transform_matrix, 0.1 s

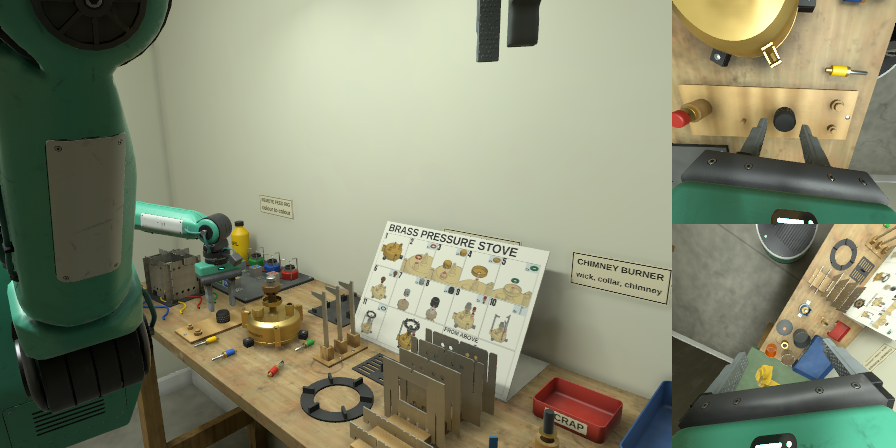R 401 -532 602, 0 0 -100, 65 76 0, 110. L 440 349 56, 0 -1 -100, -100 0 0, 48. Base. Camera 36 -802 548, 55 80 -23, 82 -57 -4
right matrix: -0.761 0.648 0.001 0.401 0.648 0.761 -0.002 -0.532 -0.003 -0.001 -1.000 0.602; gripper: 0.110
left matrix: -0.001 -1.000 0.000 0.440 -1.000 0.001 -0.006 0.349 0.006 0.000 -1.000 0.056; gripper: 0.048
base: 0.000 0.000 0.000

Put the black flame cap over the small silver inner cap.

right matrix: -0.762 0.648 0.001 0.401 0.648 0.762 -0.001 -0.532 -0.002 0.000 -1.000 0.602
left matrix: -0.001 -1.000 -0.004 0.439 -1.000 0.001 -0.005 0.348 0.005 0.004 -1.000 0.039
